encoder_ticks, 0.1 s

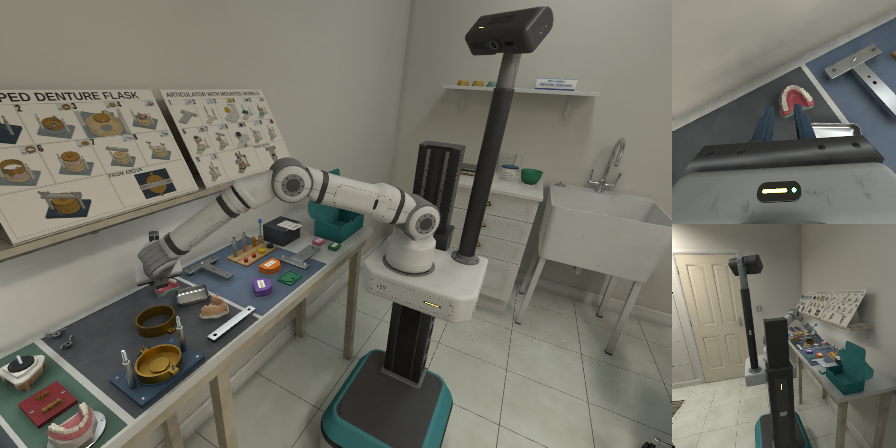R joints 42 66 59 -57 55 -73, 513 -619 72, -31 -65 -70, -90 43 0, 28. Torso joints 527. Base. Camera 983 240 645, -80 -44 -40, -50 86 4
2529,2794,2724,1402,2675,1223,28,527,0,0,2048

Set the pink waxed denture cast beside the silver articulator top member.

2547,2820,2693,1400,2666,1208,28,527,0,0,2048
